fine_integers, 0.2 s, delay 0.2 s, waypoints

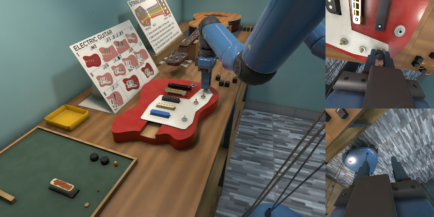R 355 -386 114, 1 0 -100, -5 -100 0, 60. L 493 -68 86, 0 0 -100, 37 -93 0, 24. Base. Camera 8 630 529, 61 -57 -55, -70 -71 -4
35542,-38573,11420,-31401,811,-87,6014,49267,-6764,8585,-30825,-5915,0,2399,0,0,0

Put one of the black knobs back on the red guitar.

35554,-38575,11425,-31400,811,-88,6014,49271,-6770,7221,-30939,-5783,20,0,-37,59,0
